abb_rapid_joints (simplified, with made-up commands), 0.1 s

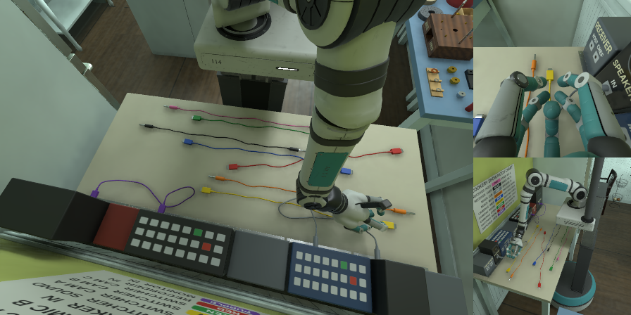R joints -33 62 107 -64 -50 155, 433 445 75, 0 82 -58, 59 -47 -66, 25, tips 0 -28 146, 27 -9 147, 8 10 146, 12 -17 93, -11 -4 146. Torso joints 856. Base. Camera 598 126 735, -39 -15 -91, -21 97 -7
MoveAbsJ [-32.7,62.4,107.4,-63.8,-49.8,154.9], v10, fine, tool0;
g_MoveTo 24.6;
Set_thumb [0.0,-28.1,146.4];
Set_index [27.3,-9.2,146.7];
Set_middle [7.6,9.7,146.4];
Set_ring [11.9,-16.7,93.2];
Set_little [-10.9,-3.7,146.4];
Set_torso [856.1];
Set_base [0.0,0.0,0.0];

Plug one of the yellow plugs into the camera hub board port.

MoveAbsJ [-34.0,62.8,106.4,-62.9,-49.3,155.5], v60, fine, tool0;
g_MoveTo 24.9;
Set_thumb [0.0,-28.0,146.8];
Set_index [27.4,-9.1,145.9];
Set_middle [7.6,9.5,146.4];
Set_ring [11.9,-16.8,92.9];
Set_little [-11.1,-3.7,146.4];
